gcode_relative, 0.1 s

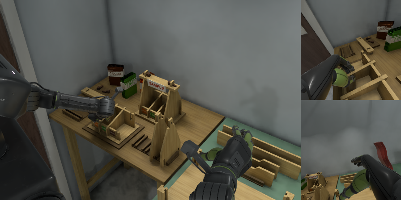R 474 -209 446, 36 76 -55, 92 -18 35, 96, tips 15 -12 123, 21 106 124, 4 106 125, -13 107 122, -28 104 102. L 513 476 62, 36 15 -92, 29 -96 -4, 2, tips 14 -38 124, 24 -55 125, 5 -55 125, -10 -43 56, -22 -42 51. Base. Camera 5 -589 1027, 47 65 -60, 79 -61 -4

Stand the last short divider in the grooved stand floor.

T2 G91 G1 X0.0 Y0.0 Z0.0 A0.0 B0.0 C0.0 S1.1
T2 M100 (thumb) -0.5 6.6 2.0
T2 M100 (index) 0.9 -4.5 1.5
T2 M100 (middle) 0.0 -3.5 1.0
